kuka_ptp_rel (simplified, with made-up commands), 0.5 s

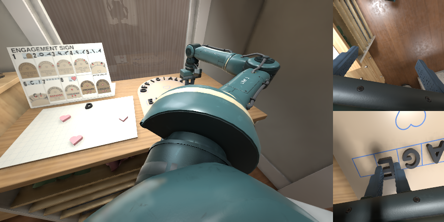R joints 82 125 -82 87 94 -93 15, 114 -692 862, -2 1 -100, 79 61 -1, 21. L joints 154 34 -120 91 -40 101 -131, 378 175 1136, 0 0 -100, 0 100 0, 110. Torso joints 258. Base. Head -72 40. Camera 56 -81 1195, 24 -73 -64, -95 -31 0

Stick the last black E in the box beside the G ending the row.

R: PTP_REL {A1 1.16, A2 0.76, A3 -4.57, A4 1.37, A5 -0.29, A6 4.38, A7 0.30}
R: GRIP(0.4)
